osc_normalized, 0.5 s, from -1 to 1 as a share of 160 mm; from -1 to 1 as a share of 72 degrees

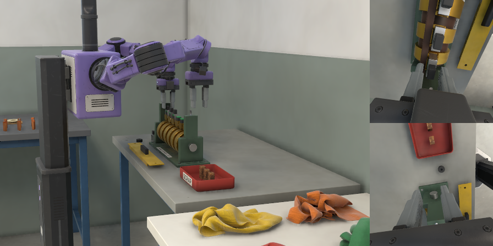R 388 -303 1082, 0 0 -100, -100 7 0, 34. L 429 150 1015, 0 0 -100, -100 6 0, 30. Base. Camera -384 -2103 1356, 36 92 -17, 93 -37 0

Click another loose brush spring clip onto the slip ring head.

[0.000, 0.000, 0.000, 0.000, 0.000, 0.000, 0.26, -0.040, 0.276, 0.320, 0.000, 0.000, 0.000, 0.37, 0.000, 0.000, 0.000]
